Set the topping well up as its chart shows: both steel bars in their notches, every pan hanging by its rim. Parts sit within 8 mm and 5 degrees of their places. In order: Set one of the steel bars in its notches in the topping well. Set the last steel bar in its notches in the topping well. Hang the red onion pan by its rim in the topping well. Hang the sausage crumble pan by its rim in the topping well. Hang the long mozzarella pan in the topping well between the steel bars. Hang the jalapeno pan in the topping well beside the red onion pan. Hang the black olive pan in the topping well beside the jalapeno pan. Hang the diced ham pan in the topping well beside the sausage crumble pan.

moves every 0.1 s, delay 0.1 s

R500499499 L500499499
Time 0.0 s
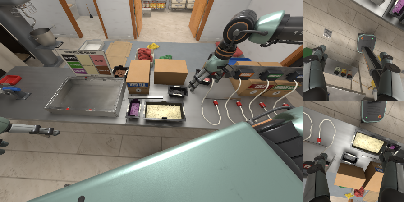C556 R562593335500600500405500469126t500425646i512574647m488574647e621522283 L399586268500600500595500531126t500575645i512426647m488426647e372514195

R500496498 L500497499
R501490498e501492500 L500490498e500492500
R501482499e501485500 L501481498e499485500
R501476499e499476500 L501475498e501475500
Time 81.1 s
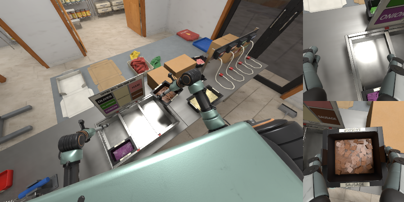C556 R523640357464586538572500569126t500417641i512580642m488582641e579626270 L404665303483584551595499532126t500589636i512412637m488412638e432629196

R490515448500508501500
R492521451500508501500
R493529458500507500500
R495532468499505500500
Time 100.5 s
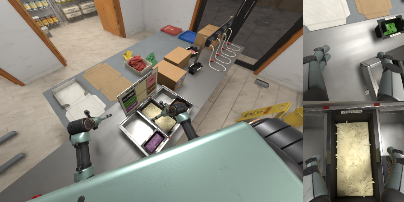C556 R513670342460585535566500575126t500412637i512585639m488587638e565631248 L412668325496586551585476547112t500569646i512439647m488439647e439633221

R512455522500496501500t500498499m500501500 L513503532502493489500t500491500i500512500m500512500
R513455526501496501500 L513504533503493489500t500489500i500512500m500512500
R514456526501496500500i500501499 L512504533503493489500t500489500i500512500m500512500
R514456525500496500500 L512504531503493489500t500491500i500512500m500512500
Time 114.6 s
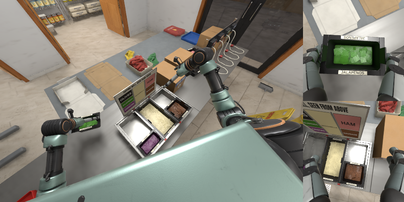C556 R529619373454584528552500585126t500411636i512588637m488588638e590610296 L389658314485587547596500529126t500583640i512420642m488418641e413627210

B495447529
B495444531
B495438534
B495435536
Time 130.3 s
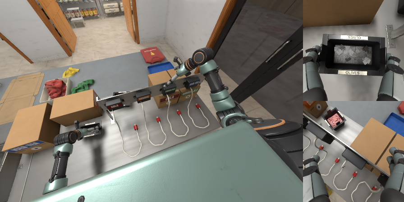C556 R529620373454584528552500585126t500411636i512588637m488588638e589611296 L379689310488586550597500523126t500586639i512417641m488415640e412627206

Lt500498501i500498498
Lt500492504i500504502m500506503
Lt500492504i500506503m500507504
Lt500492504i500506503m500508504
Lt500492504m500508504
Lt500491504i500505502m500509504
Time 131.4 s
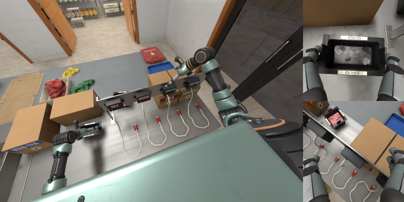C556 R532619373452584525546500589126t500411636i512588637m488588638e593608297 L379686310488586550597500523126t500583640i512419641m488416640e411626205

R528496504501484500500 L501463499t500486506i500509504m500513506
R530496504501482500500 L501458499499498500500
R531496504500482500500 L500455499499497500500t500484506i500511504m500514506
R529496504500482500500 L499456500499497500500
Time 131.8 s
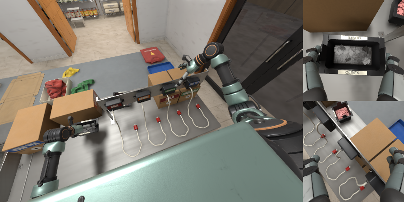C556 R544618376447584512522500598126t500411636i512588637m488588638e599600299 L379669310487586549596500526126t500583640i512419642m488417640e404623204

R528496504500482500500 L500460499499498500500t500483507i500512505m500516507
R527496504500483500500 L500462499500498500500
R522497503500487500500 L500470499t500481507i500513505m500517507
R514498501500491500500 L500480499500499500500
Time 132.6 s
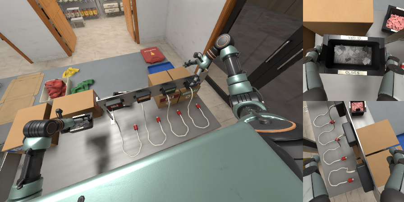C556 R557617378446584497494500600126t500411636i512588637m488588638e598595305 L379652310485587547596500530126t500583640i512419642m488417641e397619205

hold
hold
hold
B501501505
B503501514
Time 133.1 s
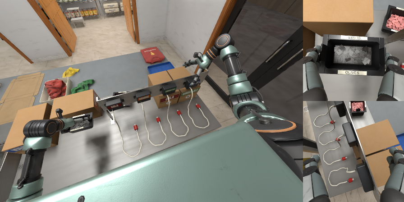C556 R557617378445584497494500600126t500411636i512588637m488588638e597595305 L379652310485587547596500530126t500582641i512419642m488417641e397619205

B505502524
B507503534
B509504543
R498499499 B511505550
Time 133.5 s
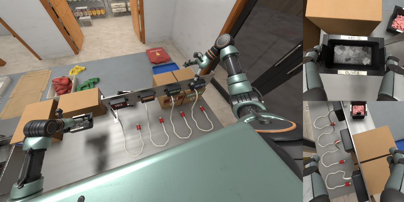C556 R557617378445584497494500600126t500411636i512588637m488588638e595595307 L379652311485587547596501530126t500582641i512419642m488417641e396619204

B512506559
B513507565
B514507571
B516507575
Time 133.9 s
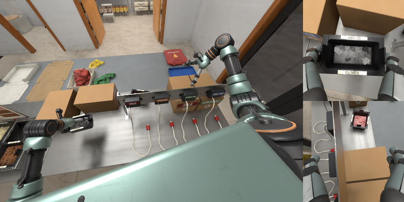C556 R557617378445584497494500600126t500411636i512588637m488588638e595595308 L379652310485587547596501530126t500582641i512419642m488417641e396619203

B516508579
B516508580
B516508582
B517508582
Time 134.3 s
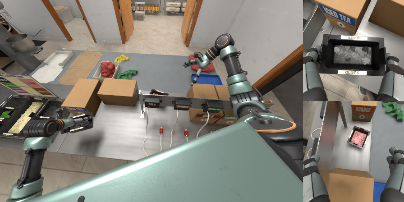C556 R557617378445584497494500600126t500411636i512588637m488588638e598595305 L379652310485587547596500530126t500582641i512419642m488417641e396619205

B516508578
B516508576
B515508574
B514507569
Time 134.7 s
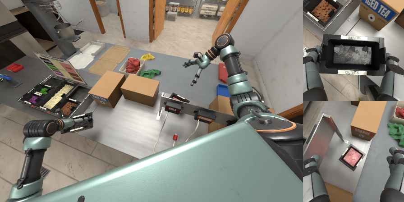C556 R557617377446584497494500600126t500411636i512588637m488588638e595595308 L379652310485587547596500530126t500582641i512419642m488417641e396619203

B512506561
B511505555
B509504546
B508503537
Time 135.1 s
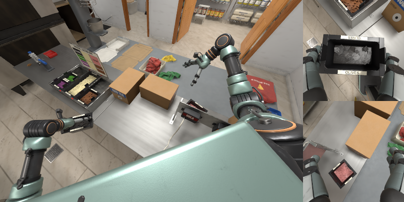C556 R557617377446584497494500600126t500411636i512588637m488588638e597595306 L379652310485587547596500530126t500582641i512419642m488417641e397619203

Lt500479508i500517506m500521508 B506503528
B504502518
B502501508
hold
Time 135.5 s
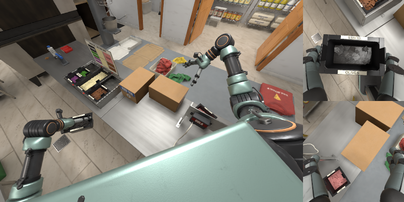C556 R557617377446584497494500600126t500411636i512588637m488588638e598595305 L379652310485587547596500530126t500583641i512419642m488417641e397619205

hold
R508507493500498500500
R515517488500495499500
R523527482500492499500
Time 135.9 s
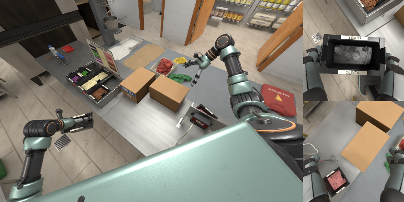C556 R560620375446584495491500600126t500411636i512588637m488588638e600595303 L379652310485587547596500530126t500583640i512420642m488418641e397619205

R529534477500490499500
R532538474500489499500
R533538473501489499500
R533539473501489499500
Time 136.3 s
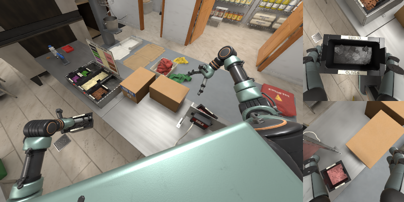C556 R571634367448585488477500597126t500411636i512588637m488588638e609594294 L379652310485587547596500530126t500583640i512420642m488418641e397619205

R533539474501489498500
R532538475500489498500
R532538474500488498500
R531538474501488499500
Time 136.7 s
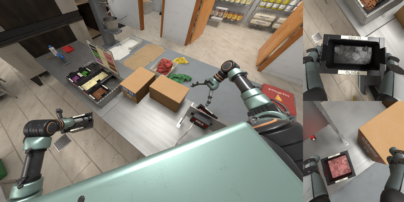C556 R585651356453586480462500592126t500411636i512588637m488588638e612594288 L379652310485587547596500530126t500583640i512420642m488418641e397619206

R532539474501489498500
R532539474501489498500
R530536475501489498500
R524529479500491499500
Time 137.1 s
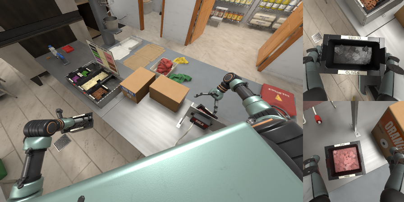C556 R601670344459587473445500584126t500411636i512588637m488588638e612597284 L379652311485587547596500530126t500583640i512420642m488418641e397619206

R516518487500494499500
R508508493
hold
hold
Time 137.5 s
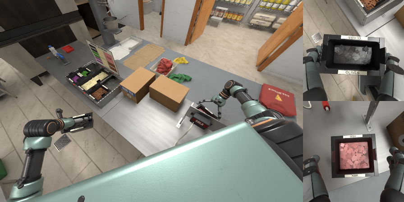C556 R605676340461587471441500580126t500411636i512588637m488588638e611599284 L379652310485587547596501530126t500583640i512420642m488418641e397619205

hold
hold
hold
R499499500
hold
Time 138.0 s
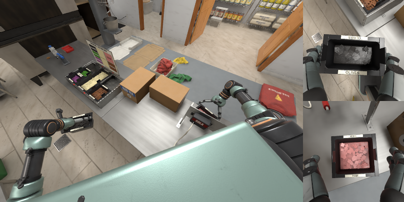C556 R605676341461587471441500581126t500411636i512588637m488588638e611599284 L379652311485587547596501530126t500583640i512420642m488418641e397619206

hold
hold
R500506498t500497498i500503498m500503498
R500514498501500500500
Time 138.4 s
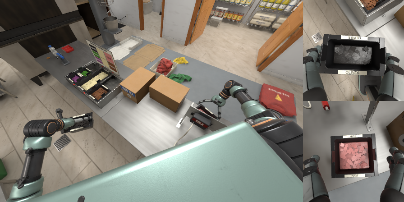C556 R605676341461587471441500580126t500410636i512589637m488588638e610599285 L379652311485587547596500530126t500583640i512420642m488418641e397619206

R500520498
R501521498501499500500t500499499 Lt500477508i500515505
R500519498
R499516498
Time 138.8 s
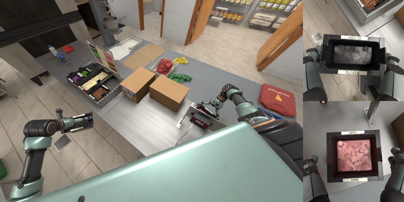C556 R605686340461587471440499580126t500408634i512591636m488591636e605603287 L379652310485587547596501530126t500583640i512420642m488418641e397619205

R500511498
R500506499
R500502499
R500500499
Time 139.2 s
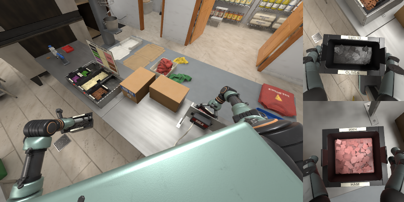C556 R605689340461588471440499580126t500408634i512591635m488591636e602605289 L379652310485587547596500530126t500583640i512419642m488418641e397619205

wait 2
Rt500504503i500496503m500495503
Rt500512508i500488508m500487508
Rt500512508i500488508m500487508
Rt500504503i500495504m500496503
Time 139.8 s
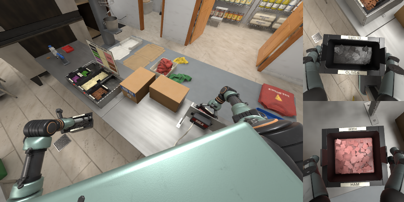C556 R605689340461588472440499580126t500414639i512585640m488585640e602605289 L379652310485587547596501530126t500583640i512419642m488418641e397619205

Rt500502500i500500499
Rt500512505i500494502m500490504
Rt500522508i500485504m500482506
Rt500521508i500486505
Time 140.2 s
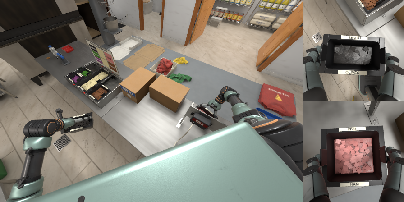C556 R605689340461588472440499580126t500417640i512581641m488582641e602604289 L379652311485587547596500530126t500583640i512419642m488418641e397619206

Rt500523508i500484506m500481507
hold
Ri500484506
Rt500522508i500483506
hold
R500499499
R500493499 L501498500
R500485502 L502498502
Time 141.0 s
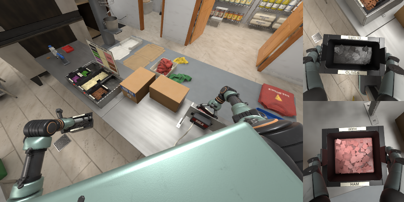C556 R605689340461588471440500580126t500418640i512581641m488582641e603604289 L379652311485587547596501530126t500583640i512419642m488418641e397620206

R499472508500501500500 L503498504
R498461513500503500500 L503498506
R498453518500504500500 L503498508
R498449521500504501500 L505498510
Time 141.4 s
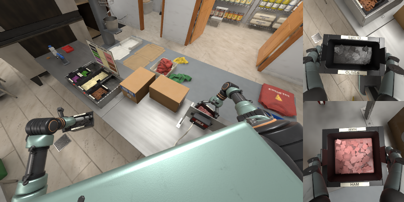C556 R605677345461588472442500582126t500418640i512581642m488582641e607599288 L380652313485587547596501530126t500583640i512419642m488418641e400622210

R497448523500505501500 L506498513
R496450523500506500500 L507498515
R493451523500508500500 L508497516501500500500
R489450523500510500500 L509497518
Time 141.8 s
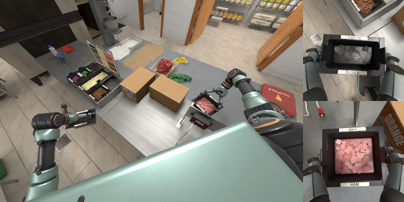C556 R603654357458588476451500587126t500418640i512581642m488582641e610593293 L384651321485587548596500530126t500583640i512419642m488418641e408626218

R483454523500512500500 L509497519
R475458525501515501500 L509497520
R467468525500517501500 L508498519
R461474526500518500500 L509497519
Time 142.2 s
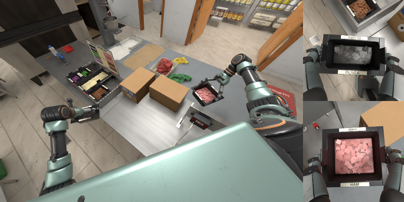C556 R595638367454588485467500594126t500418640i512581642m488582641e609589297 L387651329485586548596500530126t500583640i512420642m488418641e416628229

R457483525500518500500 L509497519501499500500
R454487525501518500500 L509497520
R453491524501518500500 L508497519
R452494525501518500500 L509496520
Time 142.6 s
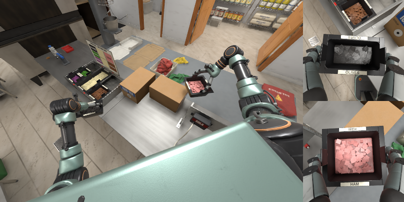C556 R576632378452588497493500600126t500418640i512581642m488582641e601594302 L391650338484586548595500530126t500583640i512420642m488418641e423628239

R453496524500518501500 L509497519
R452497525500518501500 L509497519501500500500
R453498525501517500500 L508497517
R453499525501517500500t500521508i500482507m500481508 L507497516
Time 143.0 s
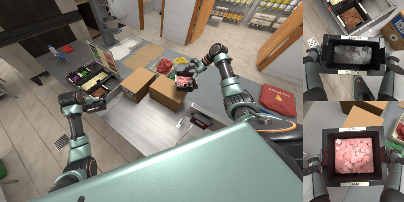C556 R554632392453588511522500597126t500418640i512581642m488582641e587600308 L396649347484586549595500530126t500583640i512420642m488418641e428626247

R455498526500517500500 L505497512
R458497525500516500500 L505497509
R468496520501513500500 L503498506
R479496513501509500500 L502498503501500500500
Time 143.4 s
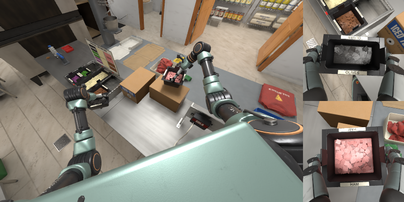C556 R537632403457588521544500590126t500417640i512580642m488581641e571602313 L398649352484586549595500530126t500583640i512419642m488418641e431624251

R491496505501505500500 L501497500
hold
L501497498
R500497498
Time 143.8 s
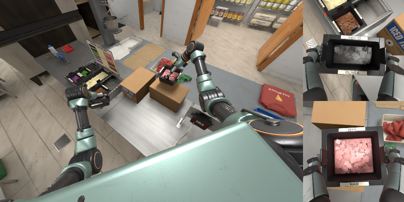C556 R535632405458587524548500588126t500416640i512580642m488581642e569602314 L399649353484586549595500530126t500583640i512419642m488418641e431624252

hold
hold
Ri500484505m500483506 L498498498
R499496497 L498498497
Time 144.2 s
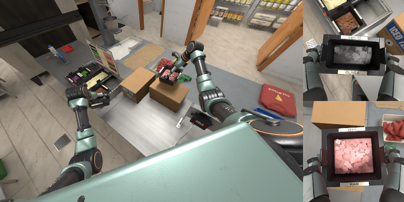C556 R534632405458587524548500588126t500416640i512580642m488581641e568602314 L399649353484586549595500530126t500583640i512420642m488418641e431624252

hold
R499497497
hold
hold
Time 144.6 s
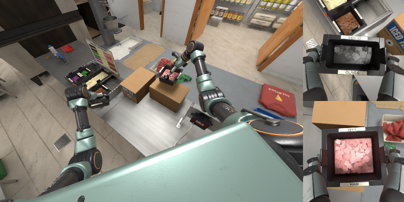C556 R534632405457587524548500588126t500417640i512580642m488581641e568602314 L398649353484586549595500530126t500583640i512420642m488418641e431624252

B500501500
B501504499
B502508496
B504513493
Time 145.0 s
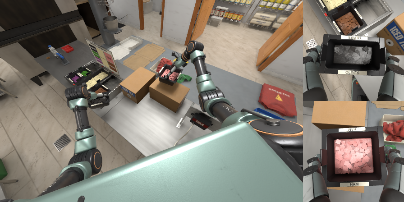C556 R534632405457587524548500588126t500417640i512580642m488581641e567602314 L398649353484586549595500530126t500583640i512419642m488418641e430624252

R498497497500500499500 B505518491
B506522489
B507526487
B509530484
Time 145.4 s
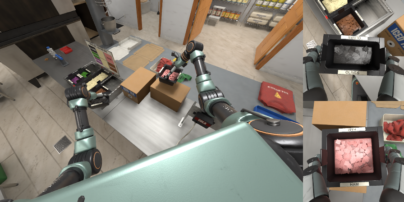C556 R534632405458588523548500588126t500417640i512580642m488581641e567602314 L398649353484586549595500530126t500583640i512419642m488418641e429624252

B510534482
B511538480
R498497498 B512541479
B513545476
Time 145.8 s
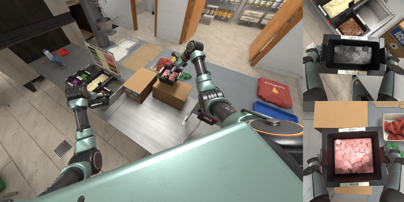C556 R534632405458588523548500588126t500417640i512580642m488581641e566602314 L398649353484586549595500530126t500583640i512419642m488418641e428624252

B514548475
L499498498 B515552473
B517556471
B517558470
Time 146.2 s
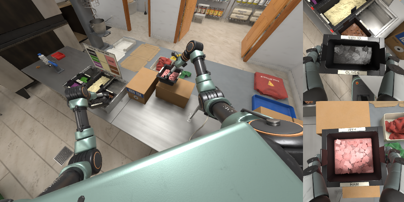C556 R534632405458588523548500588126t500417640i512580642m488581641e565602314 L398649353484586549595500530126t500583640i512420642m488418641e427624253

B518560469
B519563467
B520566465
B520568464
